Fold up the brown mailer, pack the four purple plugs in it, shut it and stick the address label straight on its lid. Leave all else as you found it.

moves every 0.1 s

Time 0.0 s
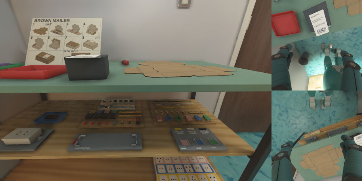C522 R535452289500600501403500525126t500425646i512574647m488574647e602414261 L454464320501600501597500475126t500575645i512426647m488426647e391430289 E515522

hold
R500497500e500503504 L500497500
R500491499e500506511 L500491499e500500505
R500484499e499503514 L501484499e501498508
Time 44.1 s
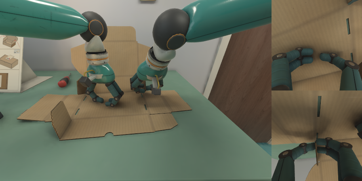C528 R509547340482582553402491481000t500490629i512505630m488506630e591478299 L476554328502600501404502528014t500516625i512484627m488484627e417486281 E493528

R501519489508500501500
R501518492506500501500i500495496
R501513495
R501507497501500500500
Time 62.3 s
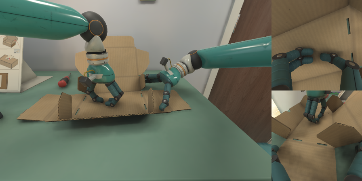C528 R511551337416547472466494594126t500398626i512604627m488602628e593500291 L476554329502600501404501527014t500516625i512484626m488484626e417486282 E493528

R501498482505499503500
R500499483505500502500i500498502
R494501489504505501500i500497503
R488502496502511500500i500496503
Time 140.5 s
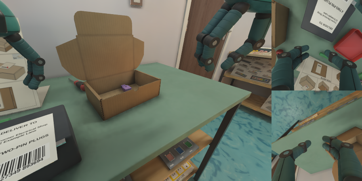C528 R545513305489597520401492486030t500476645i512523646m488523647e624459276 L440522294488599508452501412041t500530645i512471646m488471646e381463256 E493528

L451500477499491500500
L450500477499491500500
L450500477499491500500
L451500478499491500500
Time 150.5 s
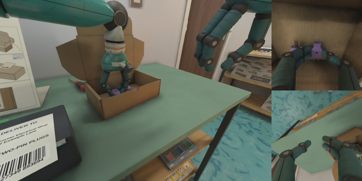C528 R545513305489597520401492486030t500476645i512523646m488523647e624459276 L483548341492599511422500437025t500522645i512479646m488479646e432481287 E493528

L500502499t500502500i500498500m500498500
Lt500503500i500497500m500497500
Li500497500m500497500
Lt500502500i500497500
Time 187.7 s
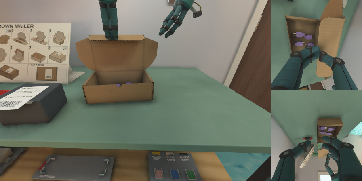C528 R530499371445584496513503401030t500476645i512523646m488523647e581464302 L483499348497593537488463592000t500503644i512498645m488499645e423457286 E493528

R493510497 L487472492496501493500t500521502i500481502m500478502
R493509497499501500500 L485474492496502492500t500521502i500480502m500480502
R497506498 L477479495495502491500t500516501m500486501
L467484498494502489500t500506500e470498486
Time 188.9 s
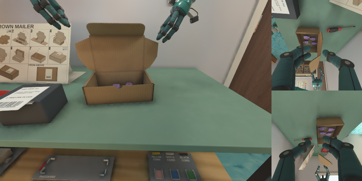C528 R527503370445584495512502401030t500476645i512523646m488523647e581467302 L441491355549587511487494599030t500524645i512477646m488476647e404462277 E493528

L496525518497501494500
L505527512498500497500
L507520507
L503509503
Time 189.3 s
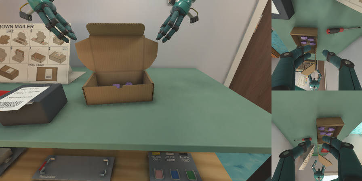C528 R527503370445584495512502401030t500476645i512523646m488523647e581467302 L441501360554584508488499599030t500524645i512477646m488476647e413465282 E493528

L500502500
L500500500500500500500
hold
L500500500
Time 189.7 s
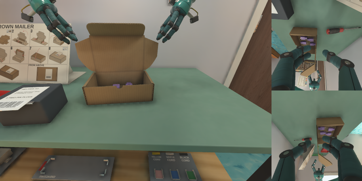C528 R527503370445584495512502401030t500476645i512523646m488523647e581467302 L441502361554584508488498599030t500524645i512477646m488476647e414465282 E493528

hold
Rm500499500 Lm500501500
R497504499t500504501i500496501m500495500 L502504500501500500500t500496500i500504500m500505500
R493511498501500500500 L506511501502500500500
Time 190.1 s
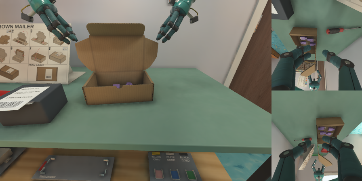C528 R527504369445584495512502401028t500477645i512522646m488522647e581467302 L441502360554584508488498599029t500523645i512477646m488478647e413466282 E493528

R490516497502500500500t500505500i500496500m500495500 L508516501t500496500i500504500m500505500
R490516497t500503499 L509516501501500500500t500499500i500501500m500501500
R490515499501500500500t500507497i500494498m500494498 L510515501t500496499i500503499m500504499
R490516499t500501500i500498500m500499500 L510515501t500498500i500502500m500501500
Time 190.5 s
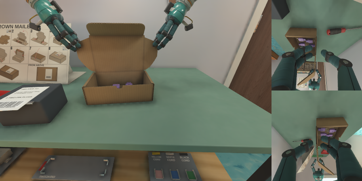C528 R523510369445584497512504401018t500482645i512518646m488516646e582472302 L445509361554584510488496599021t500520645i512481646m488482646e412471281 E493528

R492512499m500501500e498503500 L508512501t500496499i500503499m500503499
R496505500e500499500 Lt500493497i500506498m500506498
Lt500499500i500501500m500501500e498497500
Rt500501500i500499500m500499500 Lt500496499i500503499m500504499
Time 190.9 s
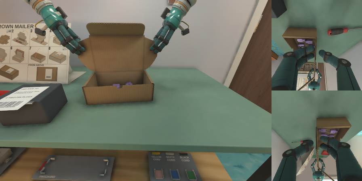C528 R520514368445584497512504401018t500482645i512517647m488517646e582473302 L447512361554584510488496599011t500514643i512485645m488486645e412472282 E493528

Rt500505500i500495500m500495500 Lt500500503i500501502m500502502
Lt500499502m500502501
Rt500505500i500495500m500495500 Lt500499501i500502501m500503501
Rt500505500i500495500m500495500 Lt500496500i500505500m500505500
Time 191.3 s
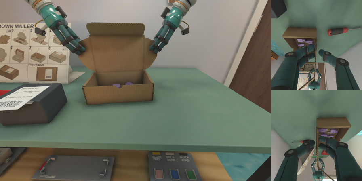C528 R520513368445584497512504401008t500487645i512512647m488512647e582473302 L447512361554584510488496599009t500514645i512486647m488488647e412471282 E493528

Rt500505500i500495500m500495500 Lt500495500i500505500m500505500
Rt500505500i500495500m500495500 Li500505500m500505500
Rt500505500i500495500m500495500 Lt500495500i500505500m500500499
Rt500503499i500498499m500498499 Lt500501500i500505500m500499500
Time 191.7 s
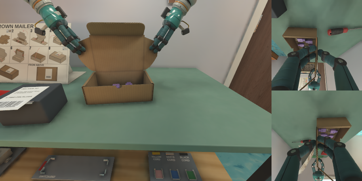C528 R520513368445584497512504401000t500491646i512508647m488508647e582473302 L447512361554584510488496599001t500509646i512492647m488491647e412471282 E493528

Rt500507496i500494497m500495497 Lt500497498i500502499m500504498
R500501500t500512493i500491495m500492495 Lt500492496i500506497m500508497
Ri500490495m500491495 Lt500486494i500508496m500511496
Rt500512494m500491496 Lt500487494i500508496
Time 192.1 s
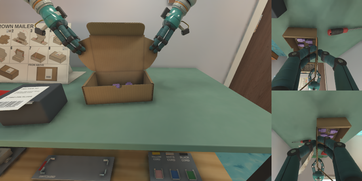C528 R520513368445584497512504401000t500492645i512508646m488507646e582473302 L447512361554584510488496599000t500508645i512493646m488493646e412471282 E493528

R500500498500505500500i500490496 L500500498500495500500i500509496m500510496
R500500495500512500500 L501501495500487500500
R500500492500517501500 L502501492500483500500
R499501491500519501500 L503501491500482499500i500508496
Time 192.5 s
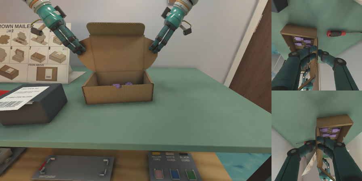C528 R521513367445584505496504400000t500492645i512507646m488507646e590475299 L448512360552584518472496596000t500508645i512493646m488493646e404474277 E493528

R498501491500519501500 L504501492500481499500
R498501491500518501500 L504501493500481499500
R497501492499518501500 L505501493500482499500
R496501492499519501500i500493497 L506501493500481499500
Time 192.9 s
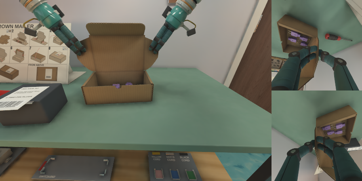C528 R520513364448583521468504405000t500492645i512506646m488508646e599475295 L449512357546583532447496585000t500508645i512494646m488492646e394476270 E493528

R495501493500519501500 L506501494500481499500
R494501493500518501500e507494497 L507501495500481499500e492494494
R494501493499518501500 L508501495500481500500
R493501493499519501500 L508501495500482500500
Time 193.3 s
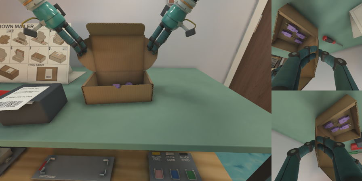C528 R519513361455582534443503418000t500492645i512506646m488507646e603473293 L451512354535582545425497566000t500508645i512494646m488492646e390474266 E493528

R493501494500519501500 L508501496500482499500
R493501495500518500500 L508501497500481499500
R492501495500518500500 L508501498500481500500
R491501496500519501500 L509500499500481500500
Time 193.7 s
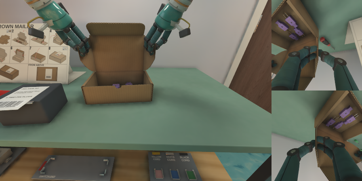C528 R517513358465582546422502437000t500492645i512506646m488507646e602473294 L453512352523582553409498542000t500508645i512494646m488493646e390473267 E493528

R491501496500519501500 L509500499500481500500
R492501497500519500500 L509500499500481500500
R491501497499519500500 L509500499500481500500
R491501498499519500500 L509500500500481500500
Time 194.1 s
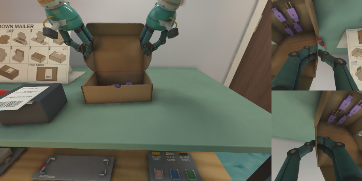C528 R514513357479582554408501462000t500492645i512507646m488507646e596474297 L456512352508582557401499515000t500508645i512493646m488493646e395474271 E493528

R491501499500518500500 L509500501500481499500
R491501499500518500500 L509500501500481500500
R491501499501518501500 L508500501501482500500
R491501498502518501500 L508500501502483500500
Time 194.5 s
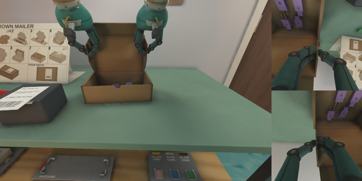C528 R511514356493581558401499489000t500492645i512507646m488507646e586475300 L460512351493581558401501487000t500508645i512493646m488493646e403475276 E493528

R493503496504515501500 L507502498504485500500
R495506493508511501500 L506505494508488501500
R497509489512507501500 L505508490513493501500
R499512487516504502500 L504510488516496501500
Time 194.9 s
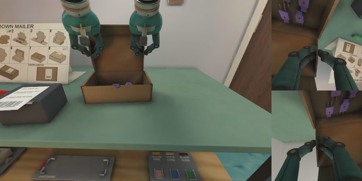C528 R509515353501574567400497506000t500492645i512507646m488507646e582478301 L462514349483574565404503471000t500508645i512493646m488493646e406478277 E493528

R500514487518502502500 L503511488518498502500
R501515488518501501500 L502513488518499503500
R501516490518500501500e503516495 L501514489518500503500
R502517491518498500500 L501514490518502503500
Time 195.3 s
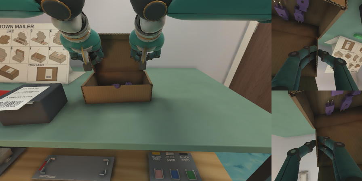C528 R509520348500553585401491506000t500492645i512507646m488507646e584485299 L463519344479553582405509470000t500508645i512493646m488493646e404486274 E493528

R503517492518496499500 L500514492518504505500
R504517493517495497500 L498514493517505506500
R505516495516494496500 L498513493516507507500e493511491
R506516496516493495500 L497513493515508508500e493508491
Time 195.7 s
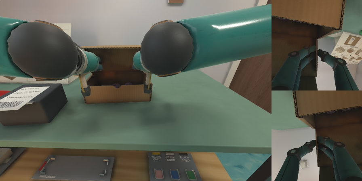C528 R511525344494530595400493496000t500492645i512507646m488507646e587492296 L462525341483529594402507480000t500508645i512493646m488494646e401493270 E493528

R505513497512494495500 L498509495511506506500
L499504498
L500501500501501501500
hold
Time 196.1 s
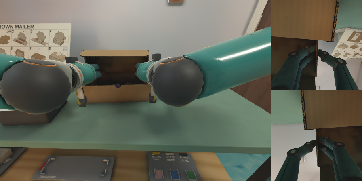C528 R512528343490519598401497490000t500492645i512507646m488507646e589494295 L462527339487519597401503486000t500508645i512493646m488494646e400495268 E493528

Li500507497
Lt500494498i500504499m500504499
Lt500501500i500499500m500499500
Lt500502500i500499500m500498500
Lt500503500i500497500m500497500
Lt500503500i500496500m500496500
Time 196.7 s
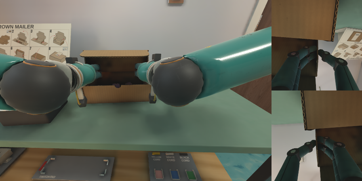C528 R512528343490520598401497490000t500492645i512507646m488507646e589494295 L462527339487519597401503486003t500512646i512491646m488492646e400495268 E493528

Lt500507499i500491500m500491500
Lt500507499m500492500
Lt500506499
Lm500497500
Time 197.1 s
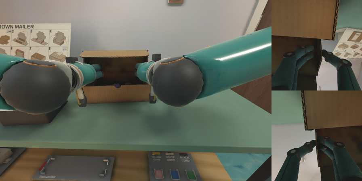C528 R512528343490520598401497490000t500492645i512507646m488507646e589494295 L462527339487519597401503486019t500520645i512483646m488484646e400495268 E493528

Lt500500501
L498499491499501501500t500499500m500499500
L497498476499503501500t500498500
L491497469498504501500
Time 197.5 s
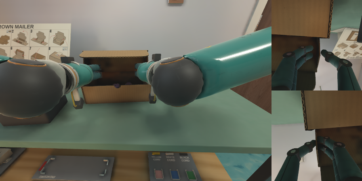C528 R512528343490520598401497490000t500492645i512507646m488507646e589494295 L461526334489520597401502488020t500520645i512482646m488482646e397495266 E493528

L482496471498503500500
L474493479497500498500e474485483
L471491487496497496500e475480484
L476487494494495493500
